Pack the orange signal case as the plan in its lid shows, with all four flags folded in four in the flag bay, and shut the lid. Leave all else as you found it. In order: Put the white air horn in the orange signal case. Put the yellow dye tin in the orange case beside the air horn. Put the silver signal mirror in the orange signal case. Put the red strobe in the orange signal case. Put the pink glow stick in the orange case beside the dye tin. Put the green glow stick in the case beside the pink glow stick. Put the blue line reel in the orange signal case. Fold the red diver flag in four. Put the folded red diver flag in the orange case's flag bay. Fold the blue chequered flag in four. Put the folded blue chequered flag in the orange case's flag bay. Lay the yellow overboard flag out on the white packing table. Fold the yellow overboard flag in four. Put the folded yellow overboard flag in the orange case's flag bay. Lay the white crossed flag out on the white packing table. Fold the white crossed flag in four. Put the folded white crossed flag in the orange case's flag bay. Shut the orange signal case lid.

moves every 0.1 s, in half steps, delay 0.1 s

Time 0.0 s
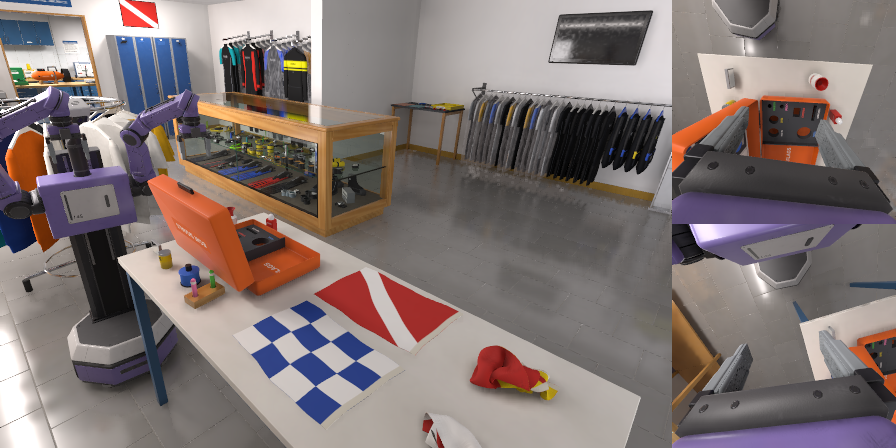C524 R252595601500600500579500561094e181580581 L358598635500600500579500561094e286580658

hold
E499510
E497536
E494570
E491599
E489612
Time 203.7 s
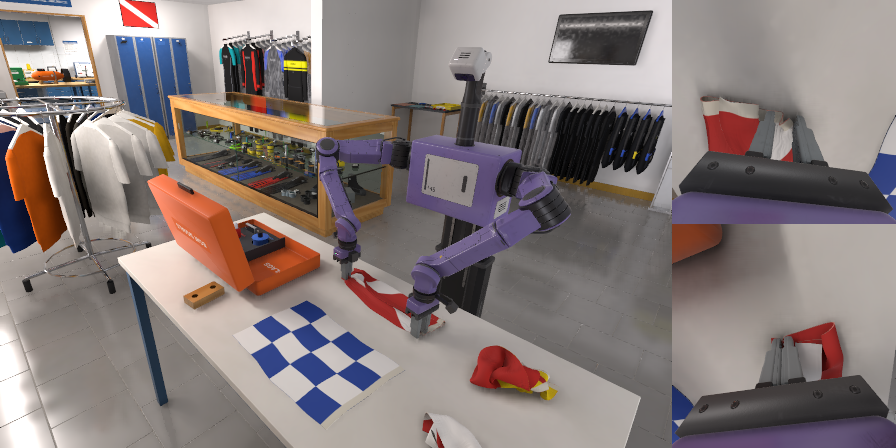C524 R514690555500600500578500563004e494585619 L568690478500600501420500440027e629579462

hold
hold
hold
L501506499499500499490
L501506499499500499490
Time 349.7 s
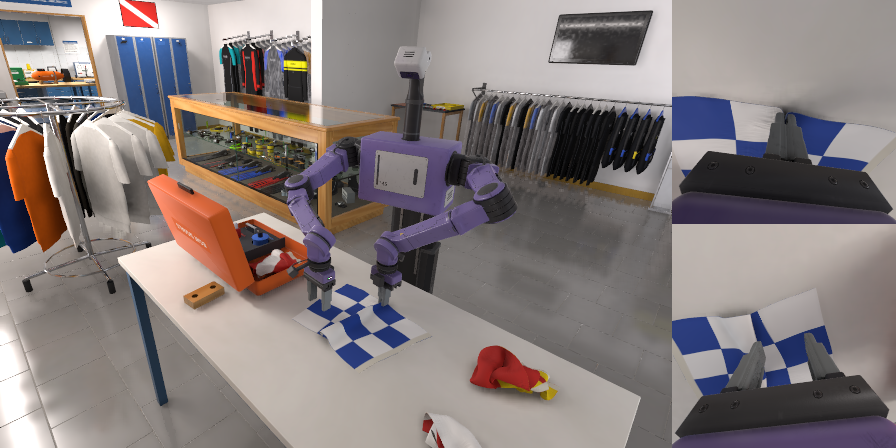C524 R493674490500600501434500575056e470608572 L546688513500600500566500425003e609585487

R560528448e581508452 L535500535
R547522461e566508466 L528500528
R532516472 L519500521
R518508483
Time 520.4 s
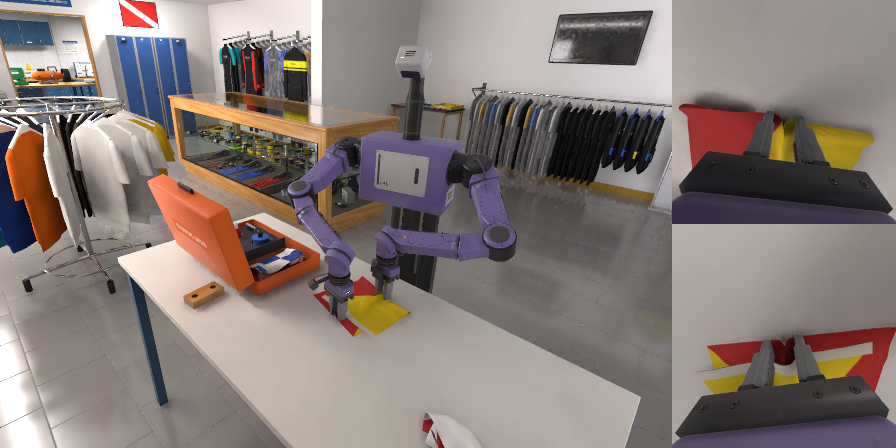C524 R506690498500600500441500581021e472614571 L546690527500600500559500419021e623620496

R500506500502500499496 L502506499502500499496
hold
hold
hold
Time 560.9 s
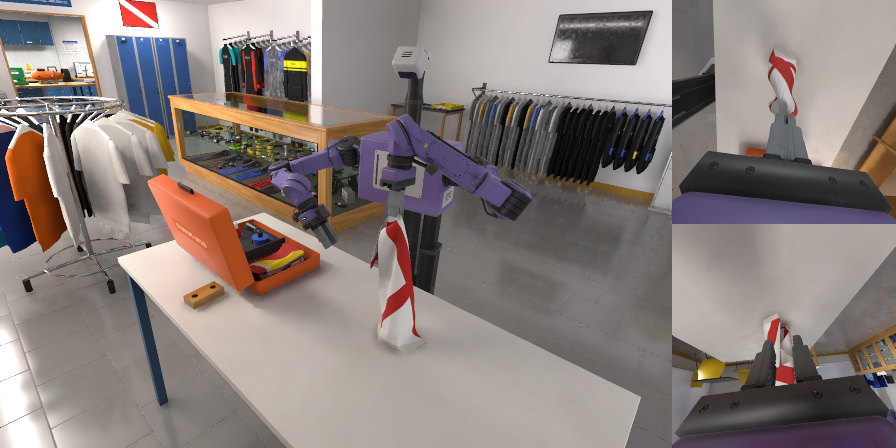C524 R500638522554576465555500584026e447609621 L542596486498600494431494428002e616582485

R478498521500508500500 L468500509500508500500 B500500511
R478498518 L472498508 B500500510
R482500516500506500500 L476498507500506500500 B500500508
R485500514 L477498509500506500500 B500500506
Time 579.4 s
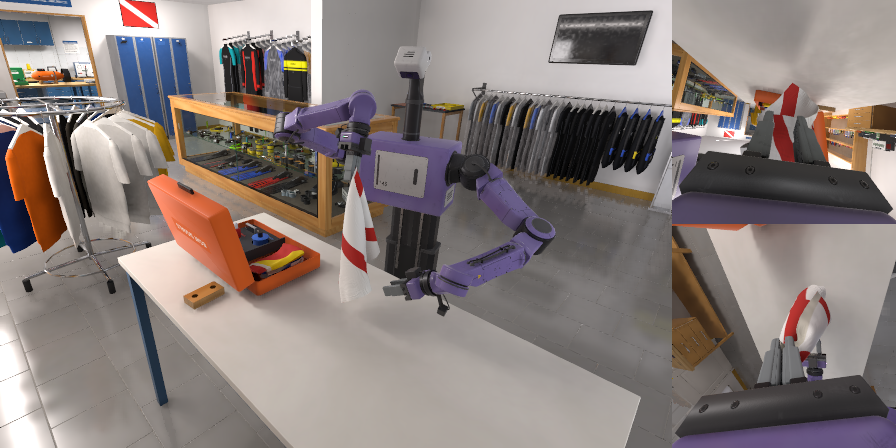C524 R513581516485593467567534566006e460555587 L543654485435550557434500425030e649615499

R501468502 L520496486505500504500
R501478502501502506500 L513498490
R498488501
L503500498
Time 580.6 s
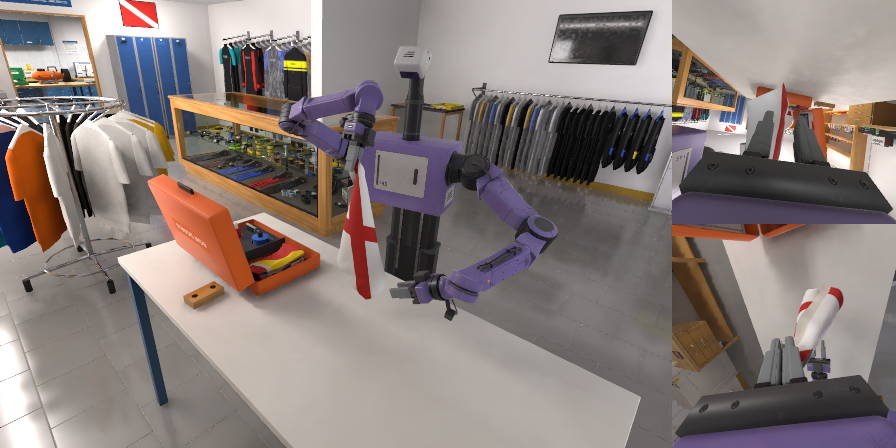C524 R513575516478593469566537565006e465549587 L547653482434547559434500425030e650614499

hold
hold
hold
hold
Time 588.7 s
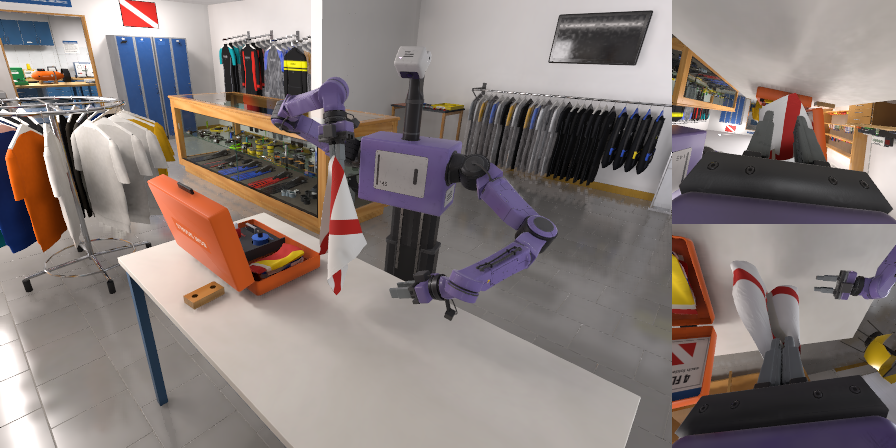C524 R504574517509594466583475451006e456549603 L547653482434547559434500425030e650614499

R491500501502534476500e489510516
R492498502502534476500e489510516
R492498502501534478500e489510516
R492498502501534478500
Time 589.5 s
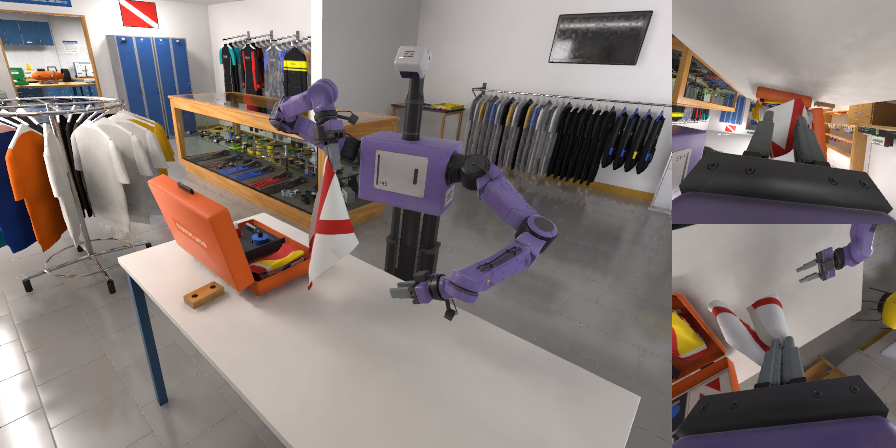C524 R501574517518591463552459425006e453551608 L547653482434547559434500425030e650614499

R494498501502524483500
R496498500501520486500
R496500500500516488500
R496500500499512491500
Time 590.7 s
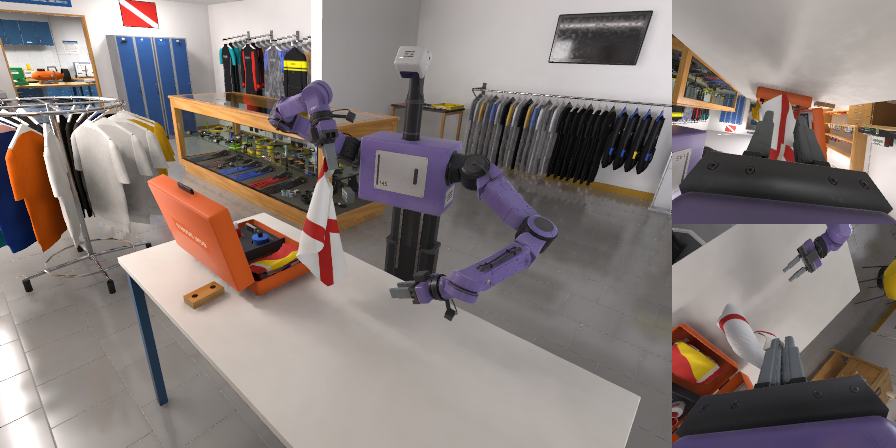C524 R500574517523588459529454416006e452551612 L547653482434547559434500425030e650614499

hold
hold
hold
hold
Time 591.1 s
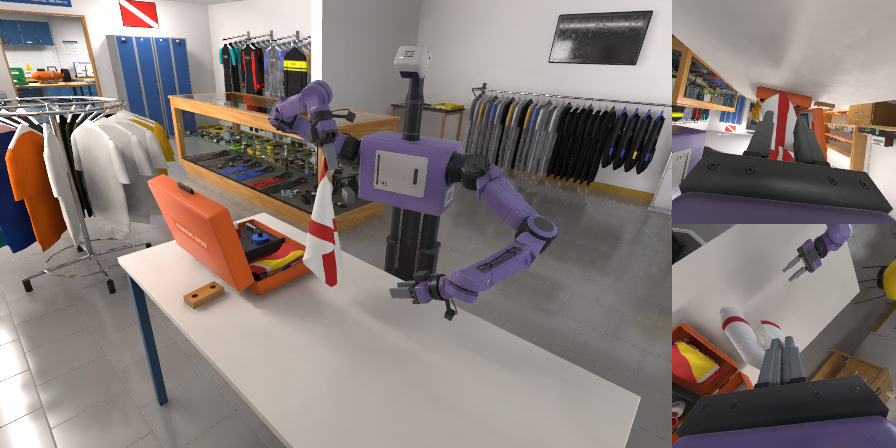C524 R500574517523588459529454416006e452551612 L547653482434547559434500425030e650614499

hold
hold
hold
hold
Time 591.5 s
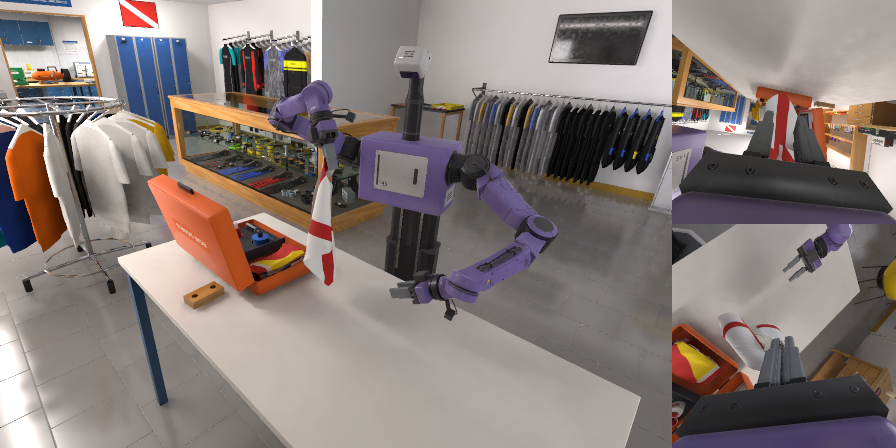C524 R500574517523588459529454416006e452551612 L547653482434547559434500425030e650614499

hold
hold
hold
hold
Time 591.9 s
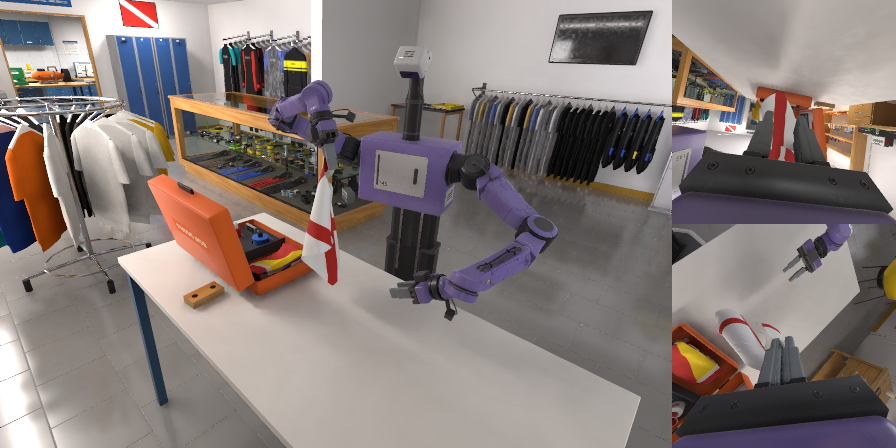C524 R500574517523588459529454416006e452551612 L547653482434547559434500425030e650614499

hold
hold
hold
hold
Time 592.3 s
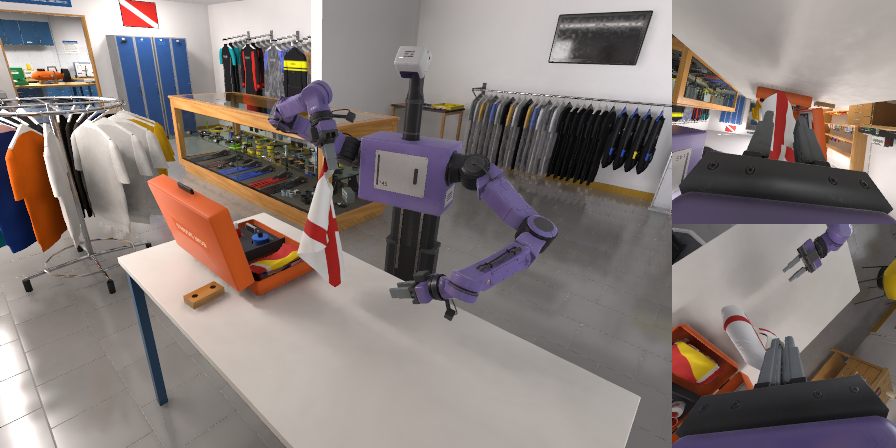C524 R500574517523588459529454416006e452551612 L547653482434547559434500425030e650614499

hold
hold
hold
hold
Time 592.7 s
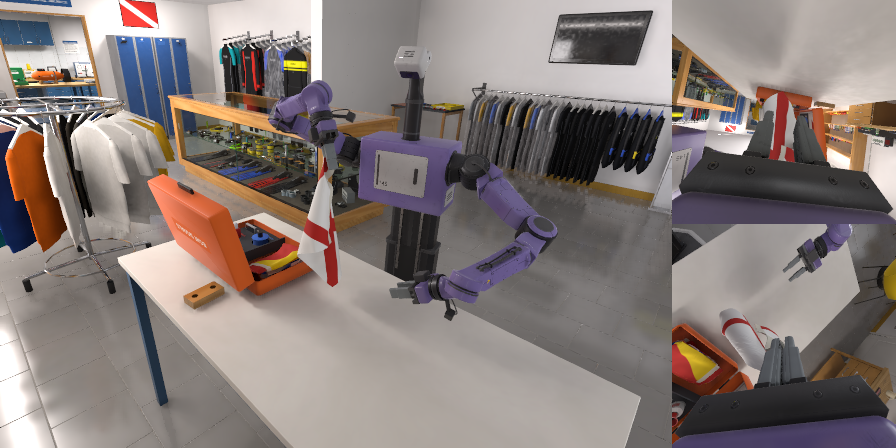C524 R500574517523588459529454416006e452551612 L547653482434547559434500425030e650614499

hold
hold
hold
hold
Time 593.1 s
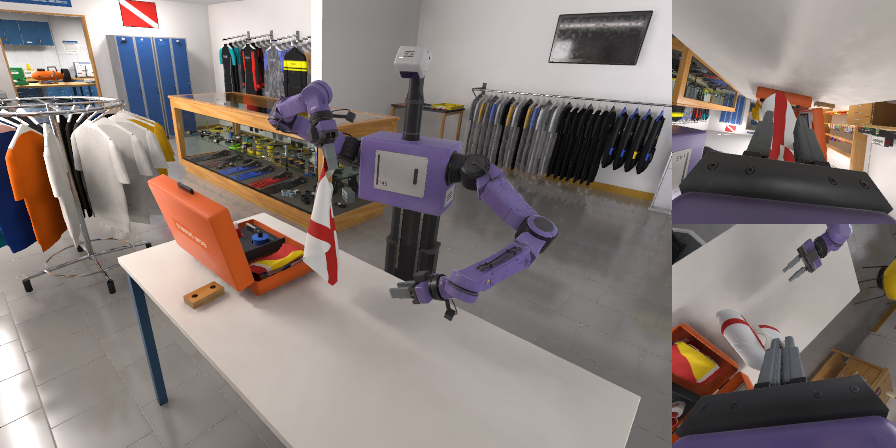C524 R500574517523588459529454416006e452551612 L547653482434547559434500425030e650614499

hold
hold
hold
hold
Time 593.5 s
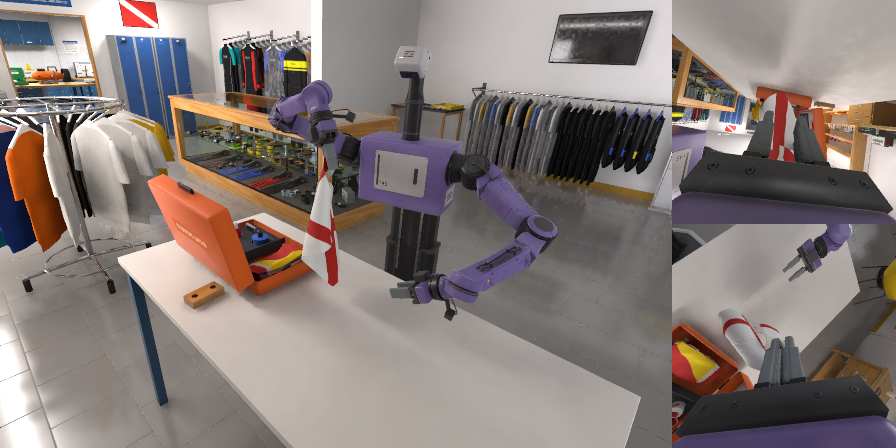C524 R500574517523588459529454416006e452551612 L547653482434547559434500425030e650614499

hold
hold
hold
hold
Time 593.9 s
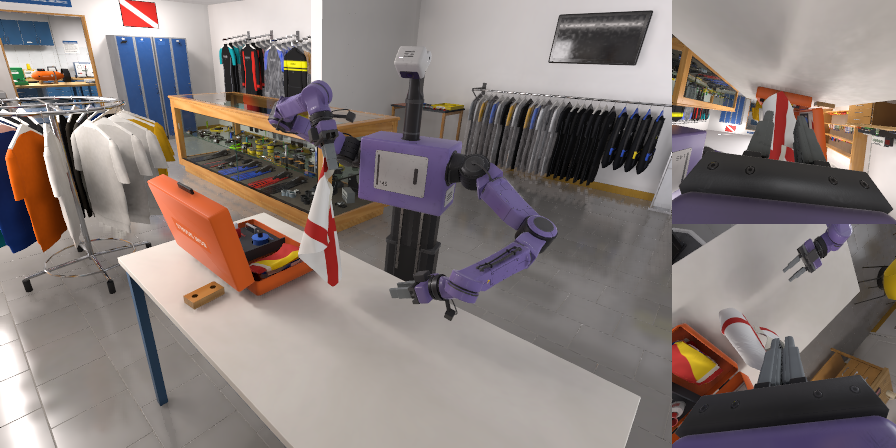C524 R500574517523588459529454416006e452551612 L547653482434547559434500425030e650614499

hold
hold
hold
hold
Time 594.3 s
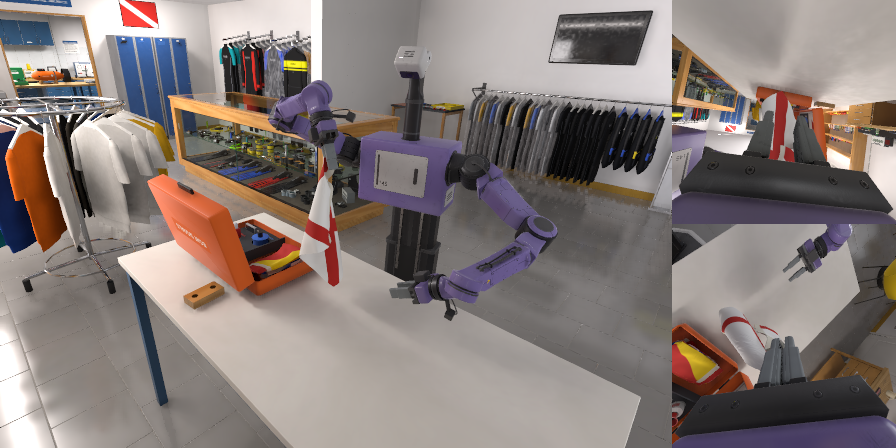C524 R500574517523588459529454416006e452551612 L547653482434547559434500425030e650614499

hold
hold
hold
hold
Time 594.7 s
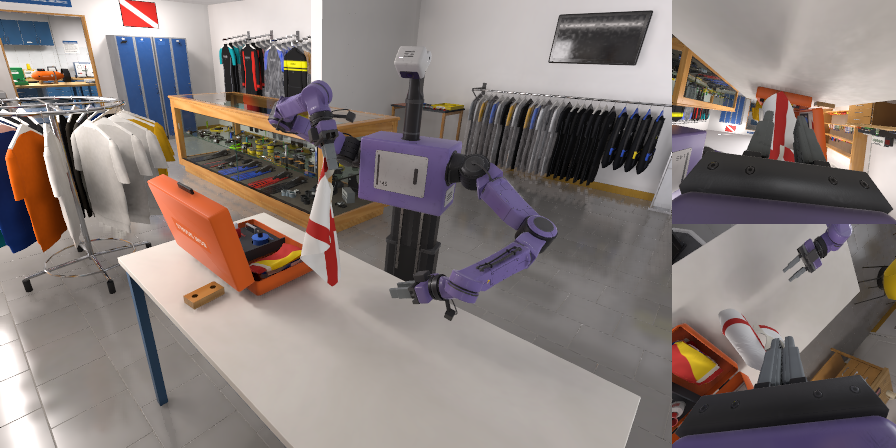C524 R500574517523588459529454416006e452551612 L547653482434547559434500425030e650614499

hold
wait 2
R500500500500498500500
R501498502500496500500
R503498501498494501500
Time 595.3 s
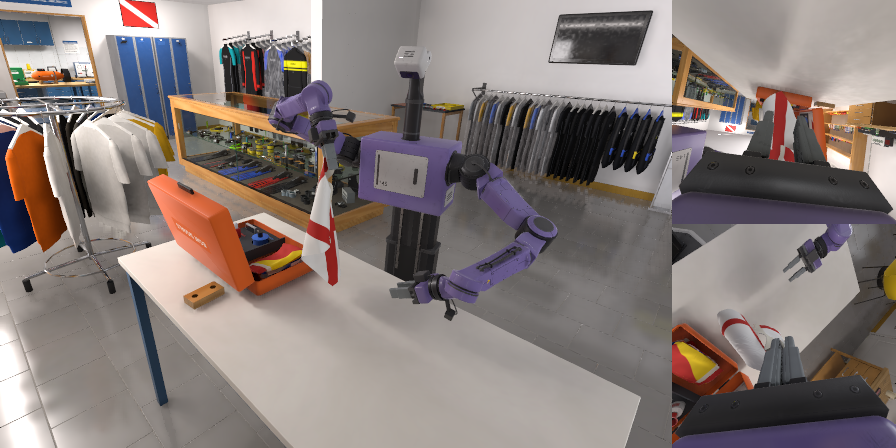C524 R500574517523588459530454416006e452551612 L547653482434547559434500425030e650614499

R504498500497492499500
R507500500497488499500
R509500499498484501500
R512500500498480501500e497512490
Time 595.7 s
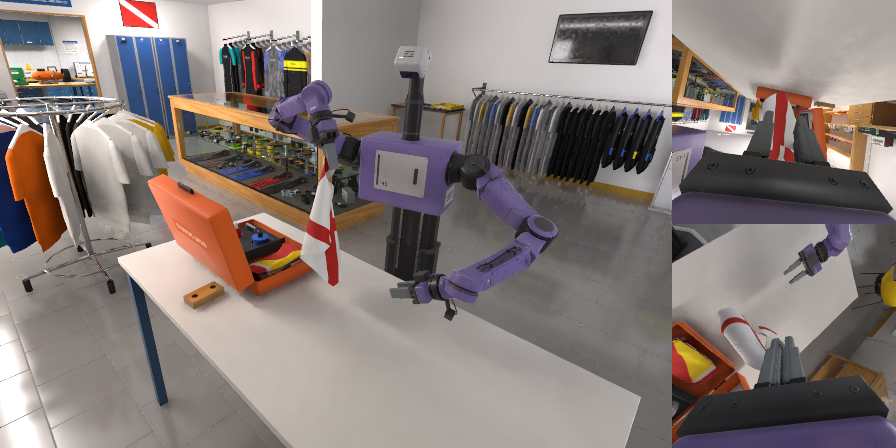C524 R501574517525588460533453418006e452551612 L547653482434547559434500425030e650614499

R512500500497478502500e497512488
R514500501497476502500e496514486
R514500501497472502500
R516500500497470502500
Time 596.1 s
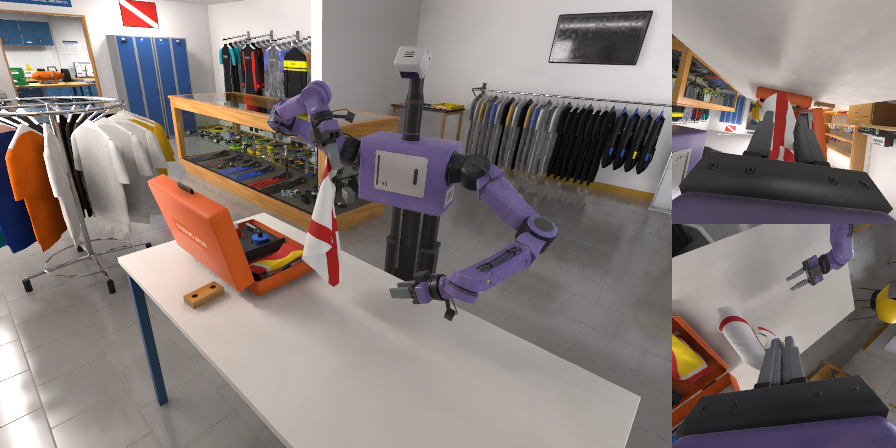C524 R502574517529588461543452424006e452553610 L547653482434547559434500425030e650614499

R519500501494466501500
R521500500494466501500
R521500500494464501500
R519498501495464503500
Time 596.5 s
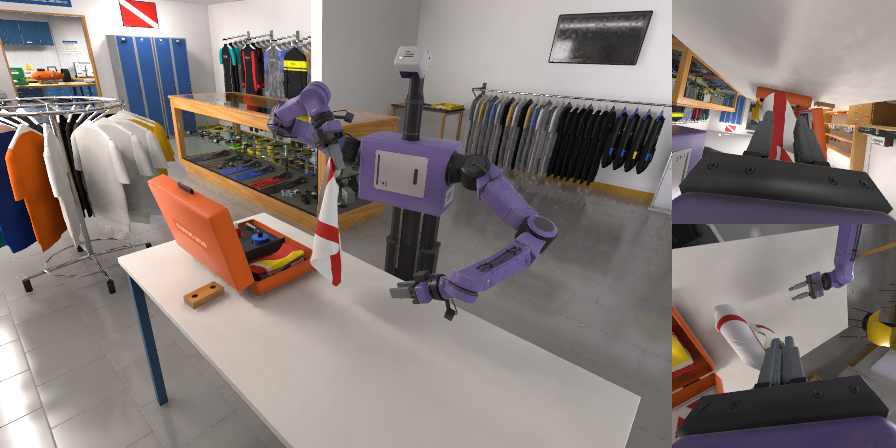C524 R505574517534587465556451434006e451555608 L547653482434547559434500425030e650614499

R519500501495464503500
R519500501495464503500
R520500502495464503500e502514476
R522500501494464501500
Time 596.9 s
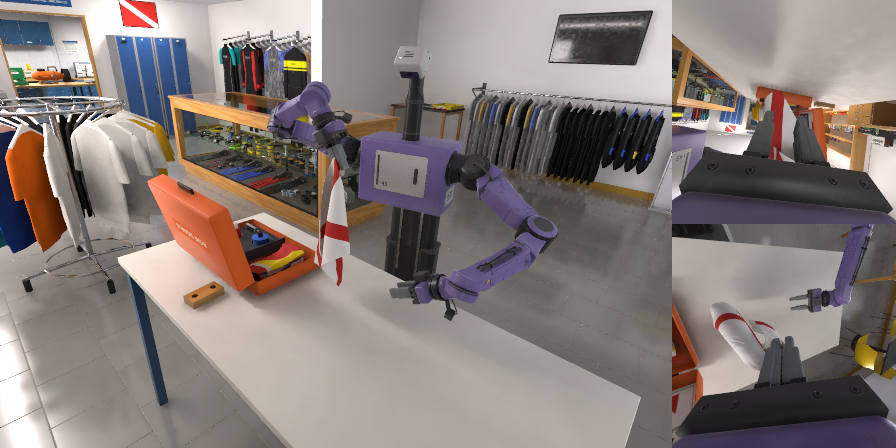C524 R508574517539587470569450447006e452555605 L547653482434547559434500425030e650614499

R520500502494464501500
R519498501494464501500
R519500501495464503500
R521500500495464503500
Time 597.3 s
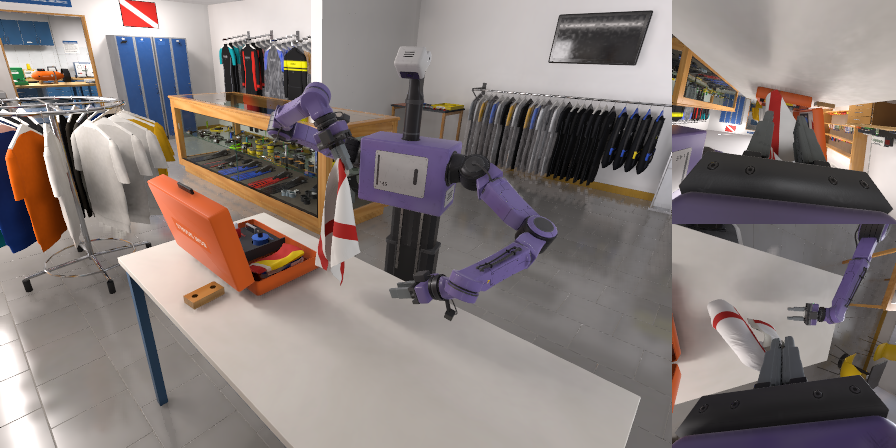C524 R511574517544586475578450463006e452557602 L547653482434547559434500425030e650614499

R521500500497464502500
R521500500496464500500
R519500501496464500500
R520500502494466501500e509510472
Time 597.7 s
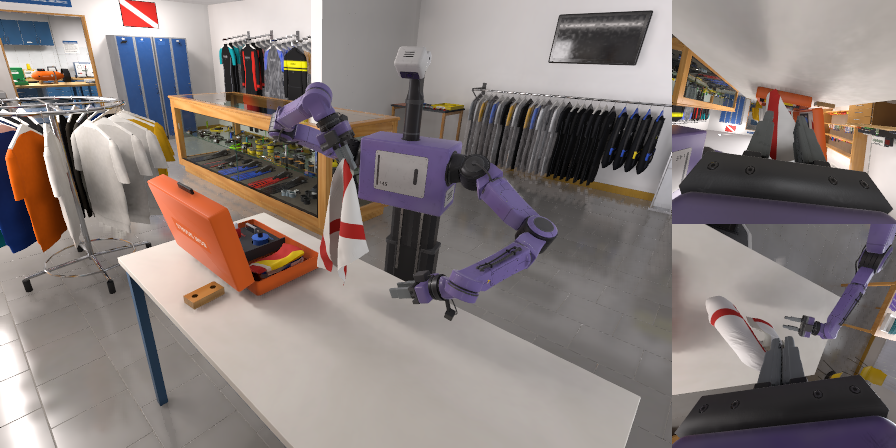C524 R514574517547586482584450480006e453558597 L547653482434547559434500425030e650614499

R520500502494466501500
R519498501494466501500
R519500501497468502500
R516498500497470502500
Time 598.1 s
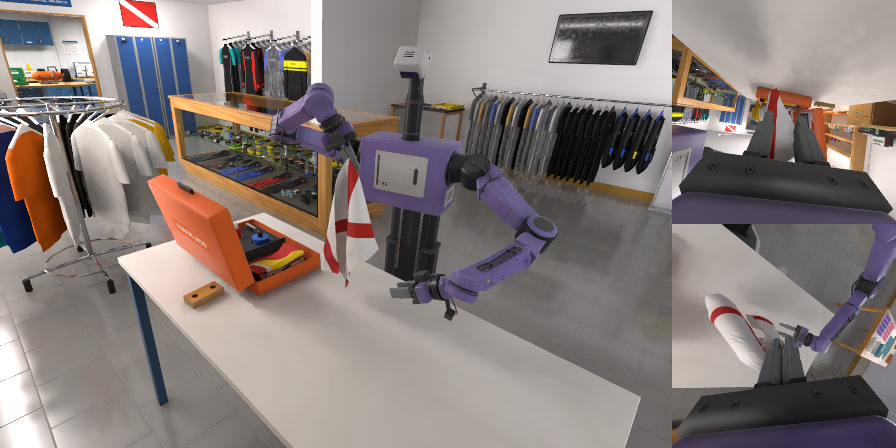C524 R517574517549586488587450497006e455559593 L547653482434547559434500425030e650614499

R514500501497474502500
R512500500496476500500
R510500501496480500500
R510500501496482500500
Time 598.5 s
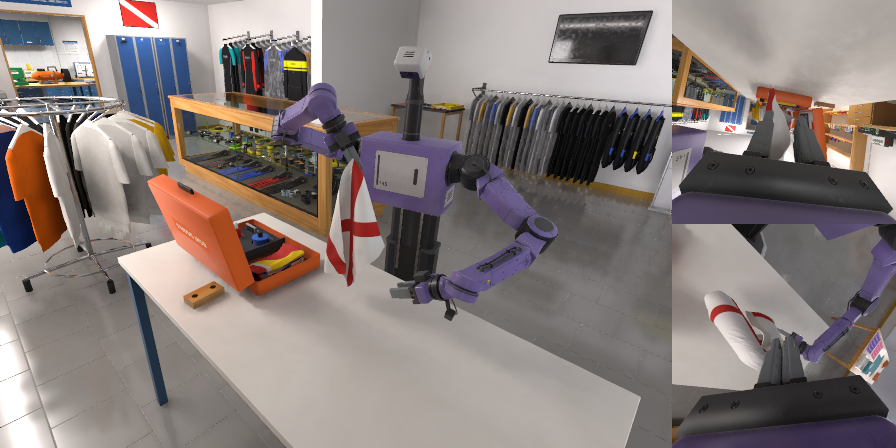C524 R520574517550586494586451510006e457559590 L547653482434547559434500425030e650614499

R507500500498486501500
R505500501498490501500
R504500500500492500500
R503500501
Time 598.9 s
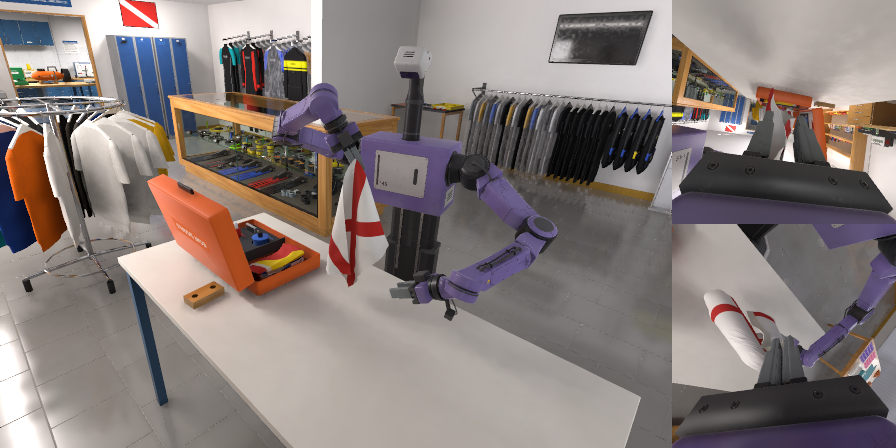C524 R521574517550587496586451517006e458559588 L547653482434547559434500425030e650614499

hold
hold
hold
hold
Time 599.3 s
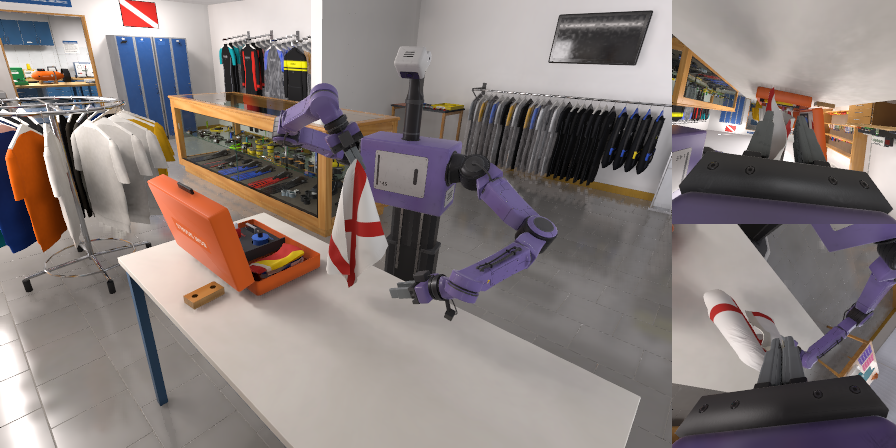C524 R521574517550586497585451519006e458559588 L547653482434547559434500425030e650614499

hold
hold
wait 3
L493498500501500502500
L486496499502502503500
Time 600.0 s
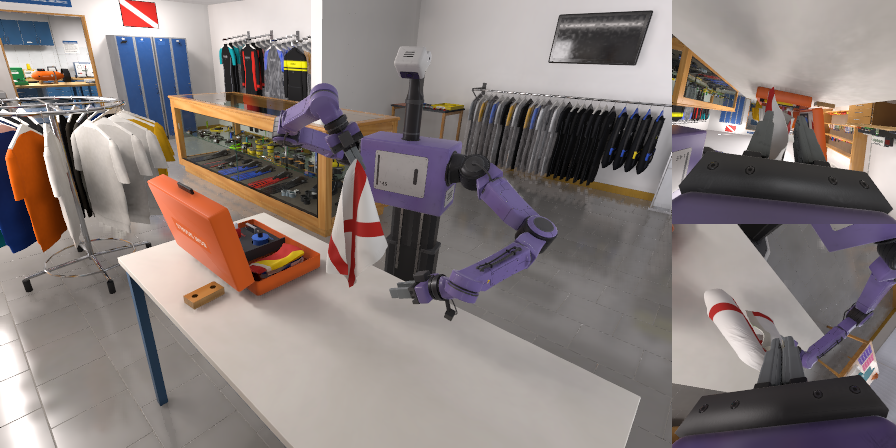C524 R521574517550586497585451519006e458559588 L547653482434547559434500425030e650614499

L473492497507504508500
L460488495509508511497
L446486495513510514500
L437484495515512517500
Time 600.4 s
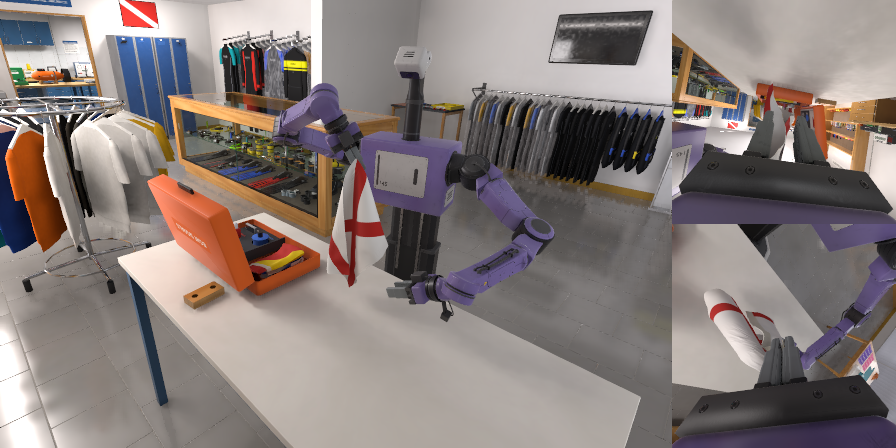C524 R521574517550586497585451519006e458559588 L544652481434543561432500426027e646616498

L430482499516512516500e417528489
L430480507517512518500
L430480515516510516500
L433482523516510516497
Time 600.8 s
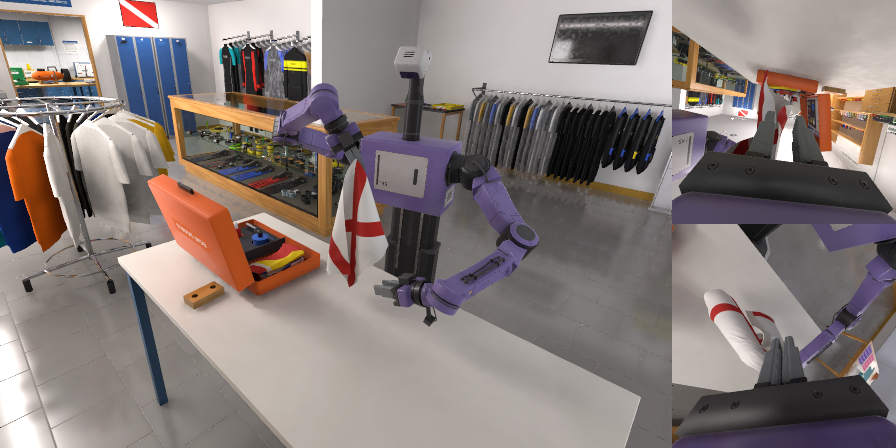C524 R521574517550586497585451519006e458559588 L534650481435532569428500431027e634620496

L439484526513508514500
L446486527512508512500
L459488522510506508500
L470492515507504508500
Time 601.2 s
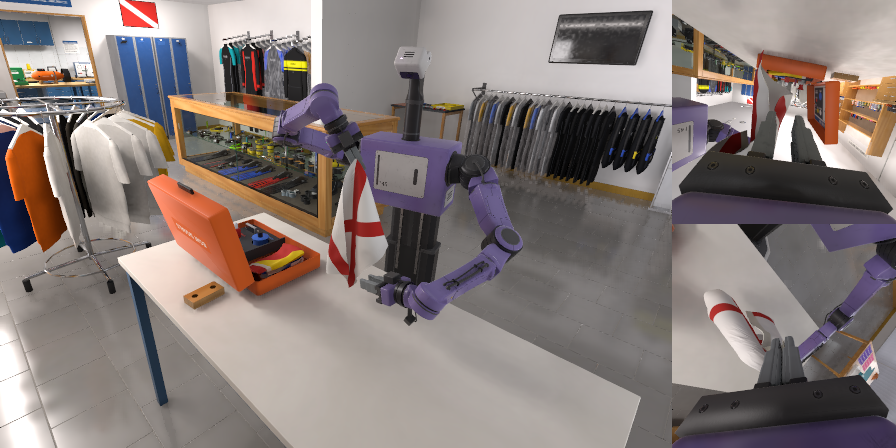C524 R521574517550586497585451519006e458559588 L524647485436522574424500435024e624622496

hold
L491498505
hold
hold
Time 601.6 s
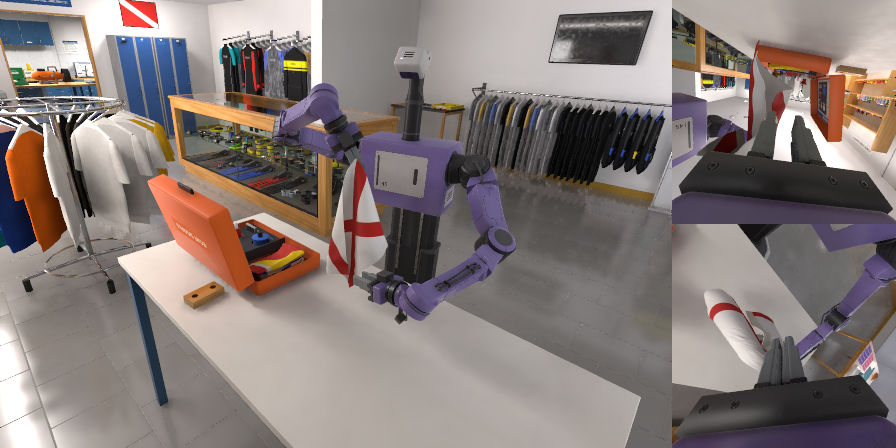C524 R521574517550586497585451519006e458559588 L520646487437517576423500436024e620623496

hold
L498500501500502500500
L498502504500506500500
L493504509500512500500
L491508512500516500500
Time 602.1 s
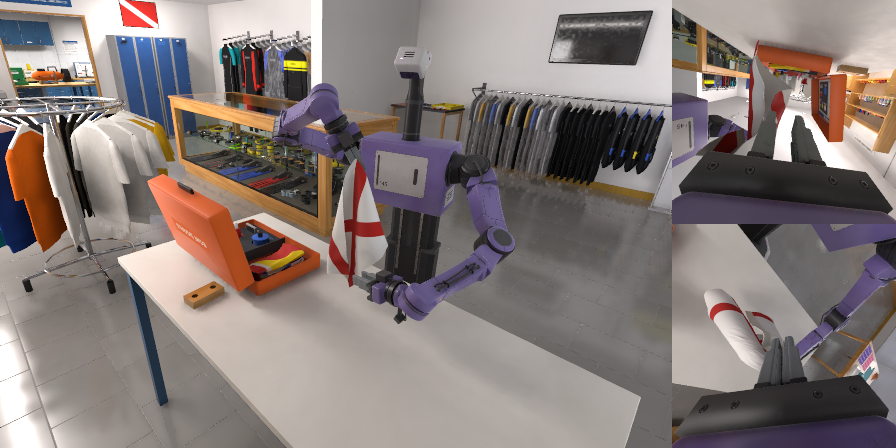C524 R521574517550586497585451519006e458559588 L520646487438517577422499437024e619622496

L485510518500522500500
L483512519500524500500
L481512523499526498500
L483512526499522498497
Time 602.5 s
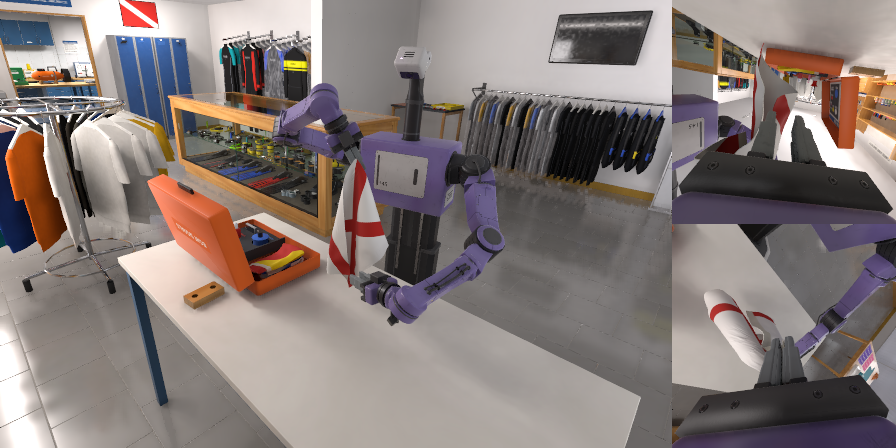C524 R521574517550586497585451519006e458559588 L518648490447517583416500446024e612621496

L484510528499518498500
L487508529500512500500
L488506528
L491504528
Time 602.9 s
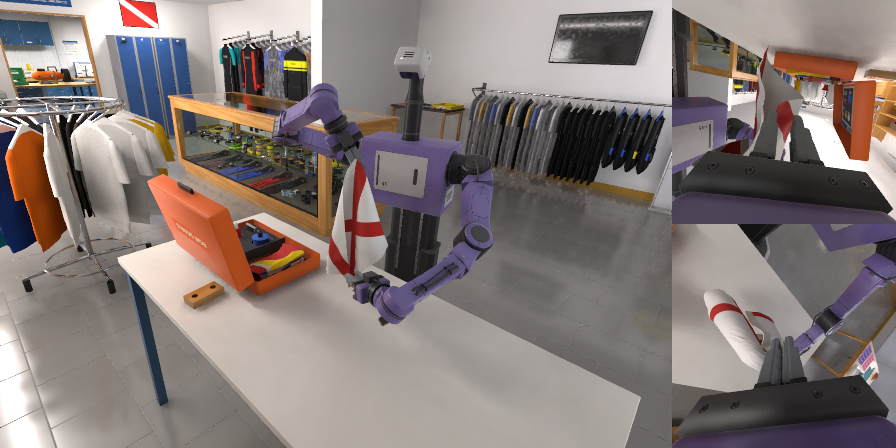C524 R521574517550586497585451519006e458559588 L516649494455518588411500455021e604620497

L494504529
L495504526e514516508
Re500506496 L493504527
L491504528
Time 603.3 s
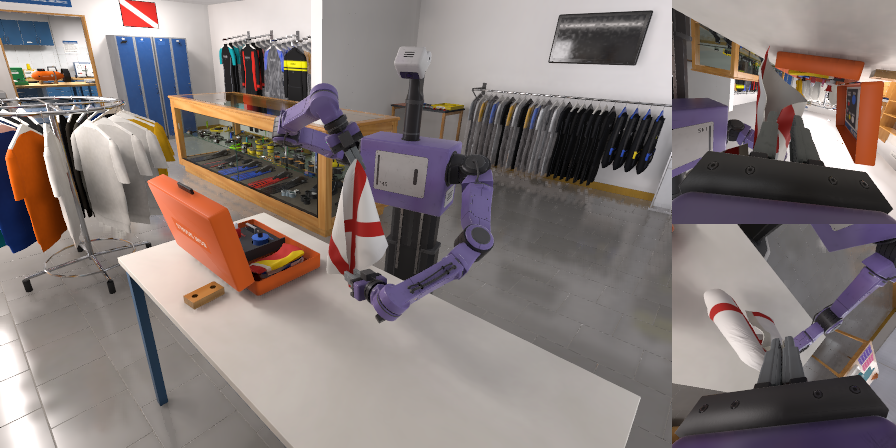C524 R521574517550586497585451519006e458559588 L515650498456517588410500455021e605622498

L488506530
L486504531
L487506529
L487504526
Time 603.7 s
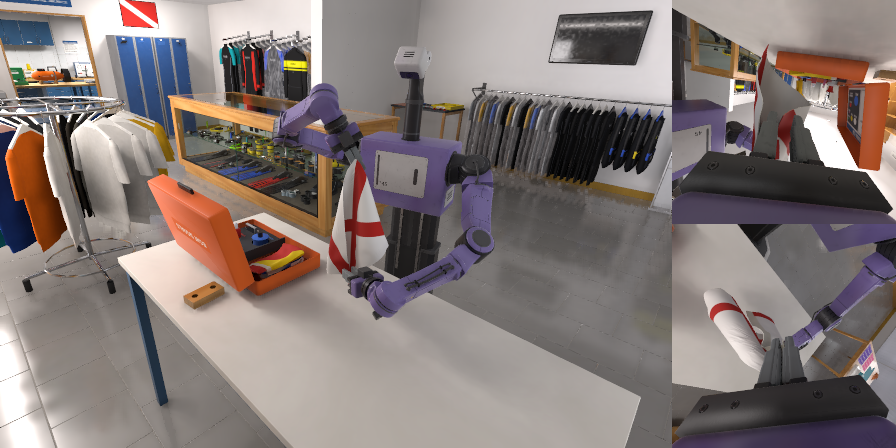C524 R521574517550586497585451519006e458560587 L513651503456517588410500455021e606624499

L489504520
L493504516
hold
hold
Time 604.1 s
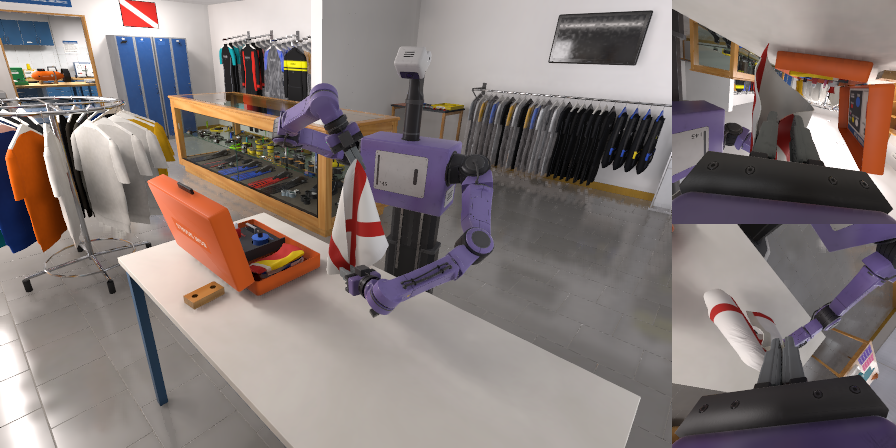C524 R521574517550586497585451519006e458560587 L511652506456517588411500455021e606625500

hold
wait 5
L500500500500500500490
L500500500500500500490
L500500500500500500490
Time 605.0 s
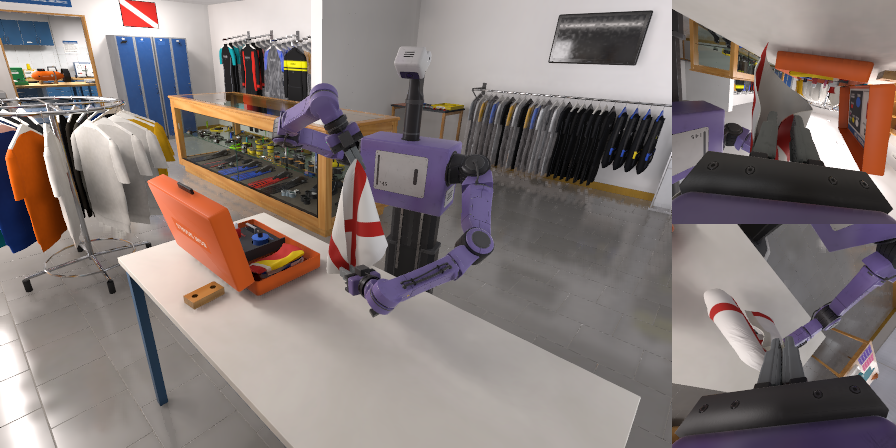C524 R521574517550586497585451519006e458560587 L511652506456517588411500455011e606625500

L498498501500500500494
L498498501500500500494
hold
hold
